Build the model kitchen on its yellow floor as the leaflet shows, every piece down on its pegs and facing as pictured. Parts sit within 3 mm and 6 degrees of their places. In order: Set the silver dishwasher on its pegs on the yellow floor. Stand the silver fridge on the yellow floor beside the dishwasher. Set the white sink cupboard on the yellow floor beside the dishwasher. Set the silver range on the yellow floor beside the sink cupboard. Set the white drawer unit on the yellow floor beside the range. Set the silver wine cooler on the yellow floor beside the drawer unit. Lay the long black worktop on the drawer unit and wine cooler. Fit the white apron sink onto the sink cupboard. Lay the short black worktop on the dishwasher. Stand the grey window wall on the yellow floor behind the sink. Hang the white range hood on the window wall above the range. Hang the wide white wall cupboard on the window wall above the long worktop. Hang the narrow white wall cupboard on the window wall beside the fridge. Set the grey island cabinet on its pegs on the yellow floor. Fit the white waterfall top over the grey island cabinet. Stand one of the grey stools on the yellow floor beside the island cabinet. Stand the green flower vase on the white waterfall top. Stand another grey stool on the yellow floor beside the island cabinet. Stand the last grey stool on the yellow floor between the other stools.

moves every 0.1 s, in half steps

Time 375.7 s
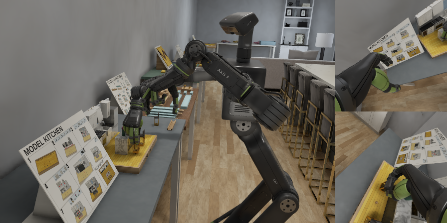C516 R471632590502600502480502402023t515526624i525564625m506565625r490543556l478542551e514573677 L498571507500600500600500501071t515497625i524410625m506410626r490460566l478461560e582564487

R502510501
R502506501
R503502502
hold
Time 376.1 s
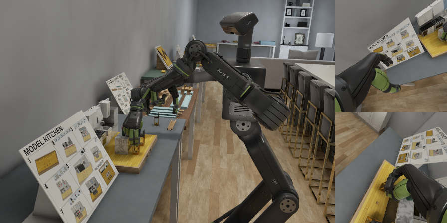C516 R471633590502600502480502402023t516526624i525564626m506564625r490543556l478542551e514574676 L498571507500600500600500501071t515497625i524410625m506410626r490460566l478461560e582564487

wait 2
Rt501507498i499496499m500497499
Rt500500499i500499500m500499500
Rt500498500i500502500m500502500
Rt500496500i500504500m500505500
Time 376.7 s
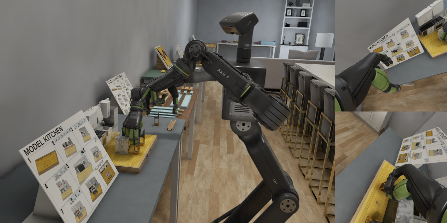C516 R471633590502600502480502402026t515524624i525565626m506565626r490543556l478542551e514574676 L498571507500600500600500501071t515497625i524410625m506410626r490460566l478461560e582564487

Rt500492501i500511500m500510500r500499502l500499501
Rt500493500r500500504l501497503
Rt500498500i499506500r500498506l500499504
Rr500499503l500499503
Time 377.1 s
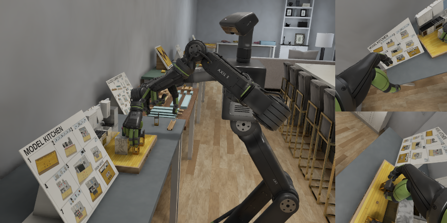C516 R471633590502600502480502402042t515518624i524575626m506575626r490542561l478540554e514574676 L498571507500600500600500501071t515497625i524410625m506410626r490460566l478461560e582564487

Rr500497504l500499506
Rr500498503
Rr500499503
Rr500500502
hold
Rr500501501
